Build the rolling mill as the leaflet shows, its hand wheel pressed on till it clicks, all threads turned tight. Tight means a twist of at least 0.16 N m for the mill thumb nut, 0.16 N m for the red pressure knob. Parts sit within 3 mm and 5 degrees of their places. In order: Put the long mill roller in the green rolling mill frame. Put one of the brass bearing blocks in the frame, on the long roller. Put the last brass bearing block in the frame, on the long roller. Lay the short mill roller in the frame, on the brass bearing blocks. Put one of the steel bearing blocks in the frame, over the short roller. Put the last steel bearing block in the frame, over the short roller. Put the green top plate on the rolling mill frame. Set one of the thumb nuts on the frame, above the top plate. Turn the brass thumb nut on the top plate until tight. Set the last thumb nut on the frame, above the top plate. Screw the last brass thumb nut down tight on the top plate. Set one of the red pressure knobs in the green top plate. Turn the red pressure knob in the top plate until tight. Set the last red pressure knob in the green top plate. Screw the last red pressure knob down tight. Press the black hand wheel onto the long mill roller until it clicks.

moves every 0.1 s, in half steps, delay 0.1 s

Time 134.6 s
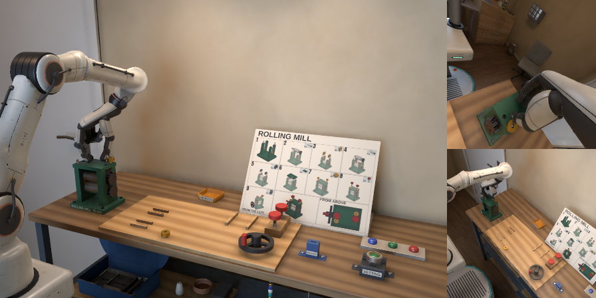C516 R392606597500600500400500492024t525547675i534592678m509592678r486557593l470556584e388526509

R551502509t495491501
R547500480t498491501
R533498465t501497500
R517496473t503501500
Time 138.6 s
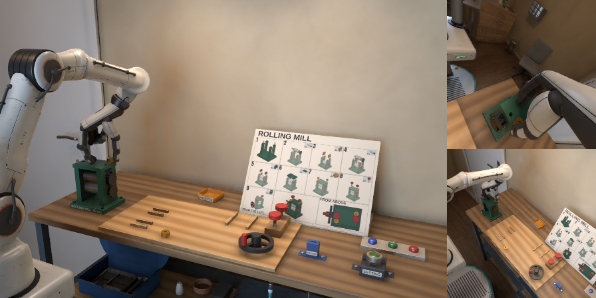C516 R395607594502600501400502493057t511514678i534592678m509592678r486557593l470556584e388524505

R518500531t507534495
R543498507t510507499
R544498481t510494502
R533498467t508489503
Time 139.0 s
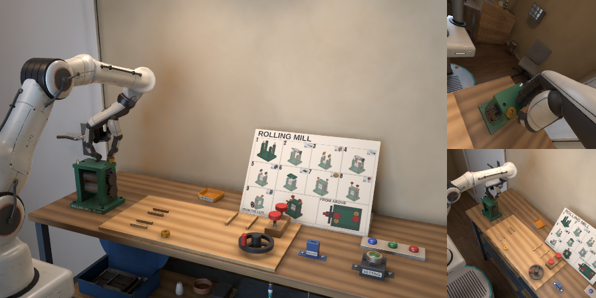C516 R399607599500600500400500491021t515551673i534592678m509592678r486557593l470556584e391530513

R517498473t508491503
R507500486t508496501
Rt504498501
Rt500501500
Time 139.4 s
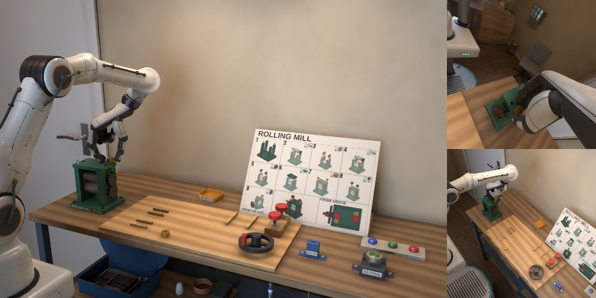C516 R402607595500600501400500491032t523539677i534592678m509592678r486557593l470556584e392528510

hold
hold
R504496497t499497500i500504500m500504500
R507496499t499503500i500499500m500498500
R507496499t499505500i500496500m500495500
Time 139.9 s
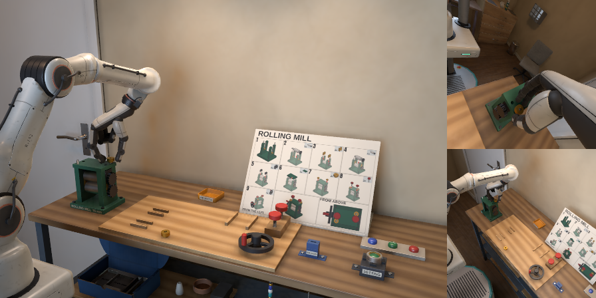C516 R403607595500600501400500491034t522539677i534594678m509594678r486557593l470556584e392528510

Ri500496500m500495500
Rt500505500i500496500m500495500
Rt500505500i500496500m500495500
Rm499500500
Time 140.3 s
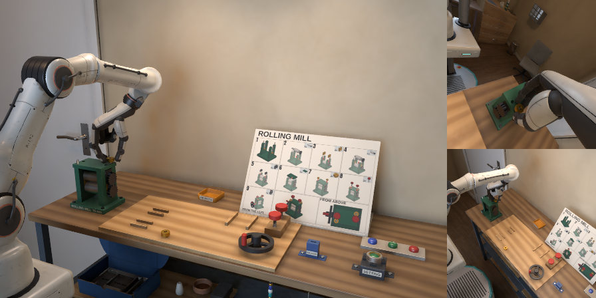C516 R403606595500600501400500491022t521545677i534589678m509588678r486557593l470556584e392529510

Rt500505500i500496501m500501500
Rt500500499i500496500
Ri500495500
Rt500506498i499497499m500497499
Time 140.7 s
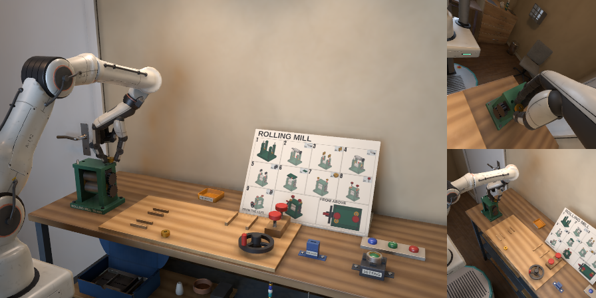C516 R403606595500600501400500491019t521547677i534585679m509589678r486557593l470556584e392529510

Rt501516496i499495498m499493497r500501497l501500497
Rt502519495i498494497m499492497r500500496l501501496
Rt501515496i499494498m500494498r500500496
Rt501516495i499492497m500493497r500500496l501501496
Rr499500496
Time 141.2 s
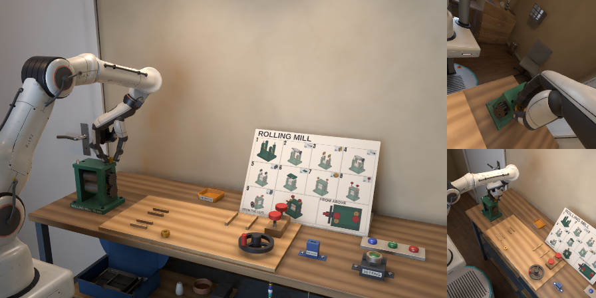C516 R404607595500600501400500491016t521550676i533585678m509588678r486557590l470556581e392529510

Rr499500496l501501497
Ri498493498r500501496l500501497
Rt501512497i499495499m500495498r500501497
Rt500504499i500498499m500498499r500500501l500499500
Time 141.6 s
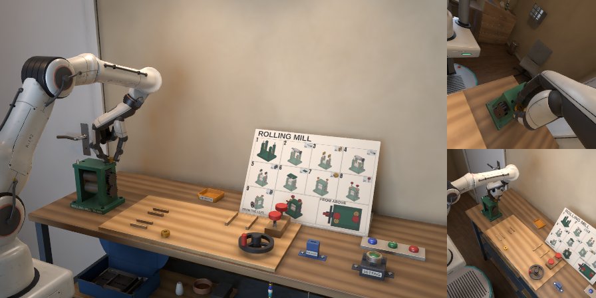C516 R404607595500600501400500491015t521549676i534584678m509588677r486557585l470557577e392529510

Rt500499500i501500500m500501500l500499502
Rt500499500i500501500m500501500
Rt500499500i500502500m500502500r500500501l501500501
Rt500498500i500503500m500503500
Rt500494500i500506500m500505500r500500502l501500501
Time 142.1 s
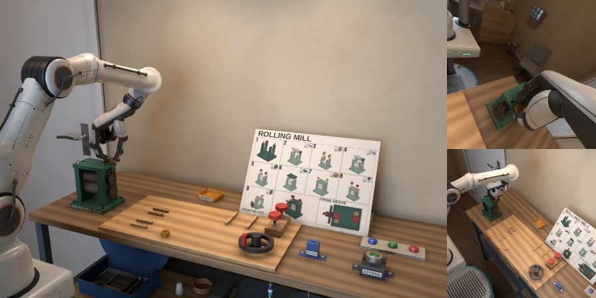C516 R403606595500600501400500491019t521547677i534586678m509589678r486557586l469557578e392529510

Rt500493500r500500503l500500502
Rt500495500i499504500m500501500r500501505l500498504
Rr500500503
R498498495r500500503l501499503
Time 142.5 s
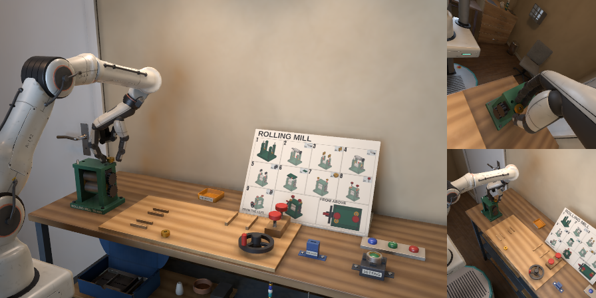C516 R403606595500600501400500491031t521540677i534592678m509594678r486557589l470556580e392529510

R484500479r500500503l501500502
R469500467l500500502
R460498472l500500502
R457498488
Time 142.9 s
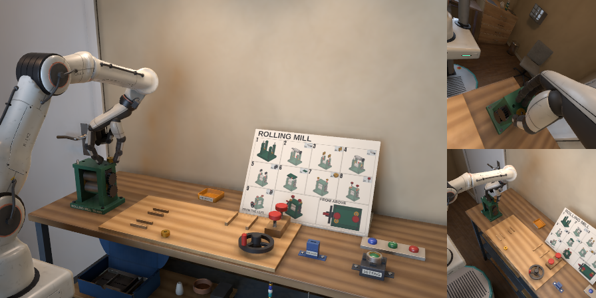C516 R400607592500600501400501491034t521537677i534592678m509593678r486557593l470555584e390526507

R461500512t499505499
R469498532t497506498
R489498541t492507498
R510498545t487503499
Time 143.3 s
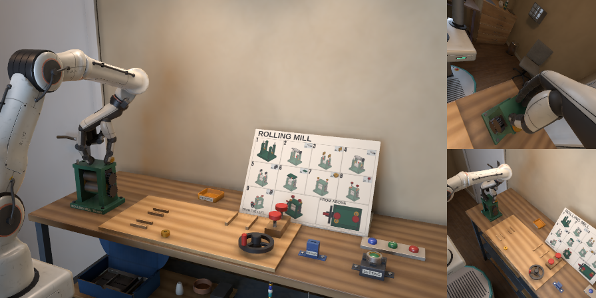C516 R393607593501600500400501492031t532540677i534592678m509593678r486558594l470555585e387525506

R532502531t488496501
R544504510t493493502
R543500485t497491502
R530498466t500494501
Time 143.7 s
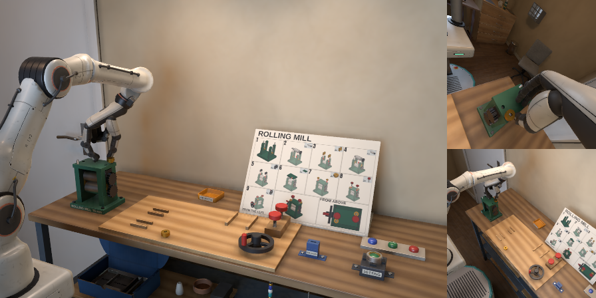C516 R397607599500600500400500491027t517545675i534592678m509593678r486558594l470555585e391530513

R509498453t502496501
R489498453t505499501
R469498467t505502500
R457498488t506505499
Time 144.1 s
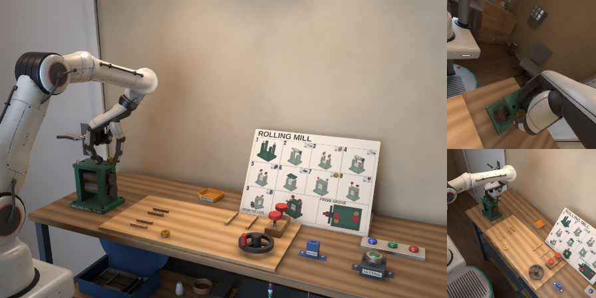C516 R400607591500600501400500491037t516535677i534592678m509593678r486558594l470555585e390525506

R457498515t503506499
R465498536t500507499
R488498548
R512498548t491501499
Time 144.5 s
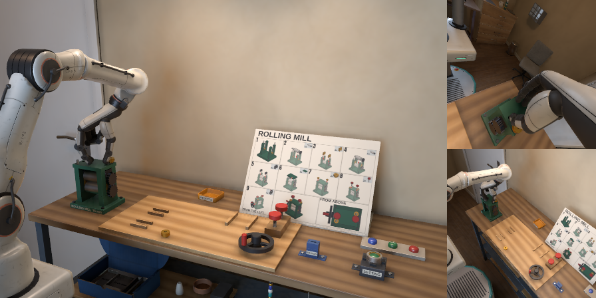C516 R392607593500600500400500492030t529541677i534592678m509593678r486558594l470555585e387525506

R538502532t493497500
R550502511t495494501
R545500484t498494501
R532498462t500494501
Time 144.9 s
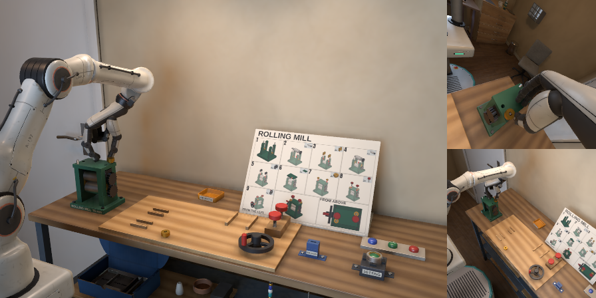C516 R397607600500600500400500491027t519544675i534592678m509593678r486558594l470555585e391530513

R508496451t502498501
R486498451
R466498468t504502500
R456498490t503503499
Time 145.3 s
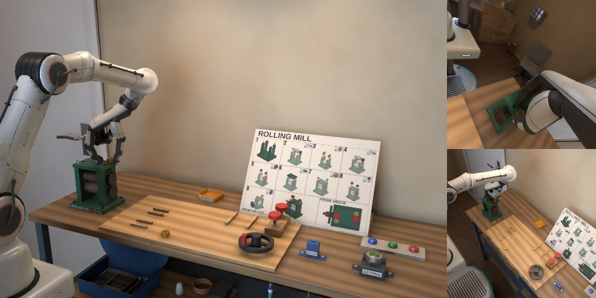C516 R400607591500600501400500491034t519537677i534592678m509593678r486558594l470555585e390525506

R457498515
R466498535t499504499
R489498546
R514498549t492500500
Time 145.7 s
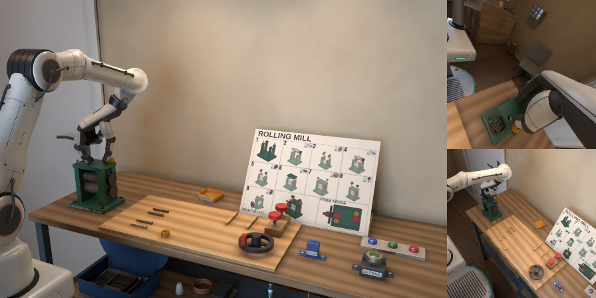C516 R392607593500600500400500491030t528542676i534592678m509593678r486558594l470555585e387525506

R538502532t493497501
R550502511t494494501
R546500482t498495501
R534498465t500497501
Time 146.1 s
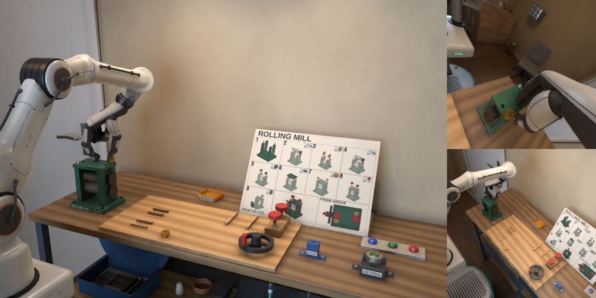C516 R397607600500600500400500491029t519543676i534592678m509593678r486558594l470555585e391530513

R518496471t503499500
R506498487t503500500
hold
hold
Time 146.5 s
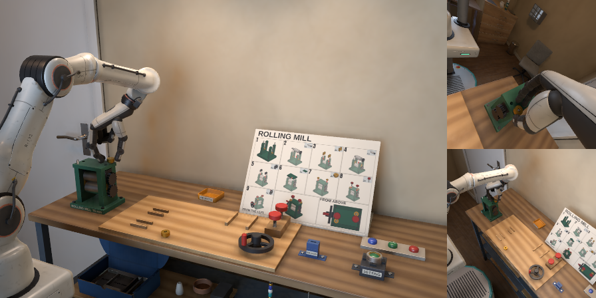C516 R402607595500600501400500491032t520540677i534592678m509593678r486558594l470555585e392528510

R504498500
R509496500t501503500i500498500m500498500
Rt501505500i500496500m500496500
Ri500496500m500496500
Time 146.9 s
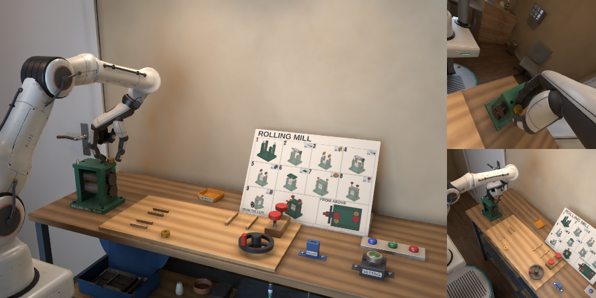C516 R403607596500600501400500491031t521540677i534592678m509592678r486558594l470555585e392529511

Rt500504500i500496500m500495500
Rt500504500i500496500m500495500
Rt500504500i500495500m500495500
Rt500499500i500495500m500495500
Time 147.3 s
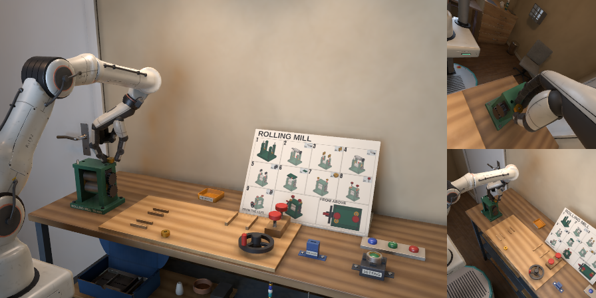C516 R403607596500600501400500491020t521545677i534587678m509587678r486558594l470555585e392529511

Rt500501500i500499500m500499500
Rt501510497i499497498m500496498r500500498l500501498
Rt502520494i498493497m499493496r500500496l501501496
R502498496500502500500t502525492i498490496m499490495
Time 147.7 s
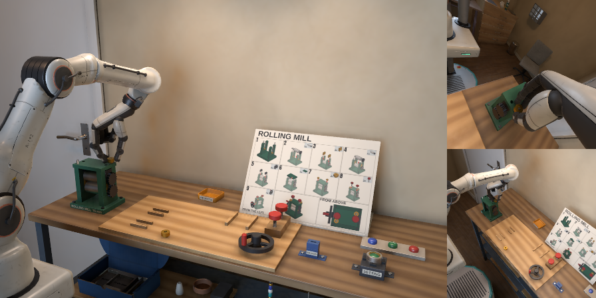C516 R403607596500600501400500491017t522546677i534585678m509585678r486558593l470556584e392529511

R500498496500518500500r499500496l501501496
R499498497500538500500i498489497m500490496r499500496l501501496
R499496497500560500500r500500496
R499496497502576501500r500501496l500501497
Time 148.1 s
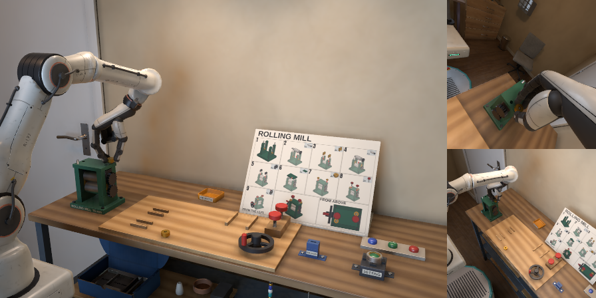C516 R403607596500600500401500511014t520549676i534584678m509584677r486558587l470557578e392527507

R499498497504584500500t505522493r500501496l500501497
R499498497503586499500
R500496500503584499500t509522493r500501496l500501497
R500498500504578497500
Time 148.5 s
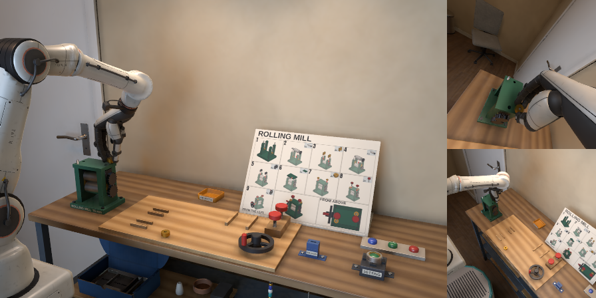C516 R403607595499600499426500567013t515549676i534582677m509585678r486558583l469558575e385518492

R502498501504572497500t513522493i498493497m499488495r500501497l500501498
R503496499504566497500t515522493i498492497r499502498
R499496497504560497500
R495496496502554496500t515521493i497488496m500494497r499502499
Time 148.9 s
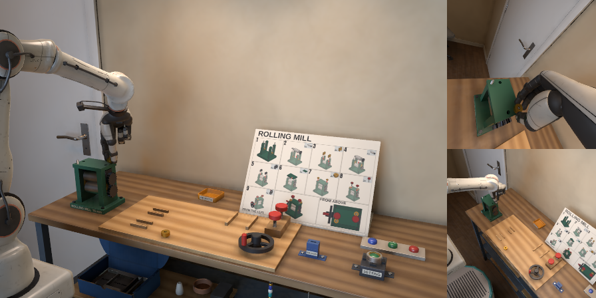C516 R404607595499600500470500595011t514550675i534584678m509581676r486560580l469559573e377513478

R495496497501548498500t517521493
R496496498501544498500
R495498496501540498500t521521493i497487495m499493497
R491498496499536497500i497486495m499497499
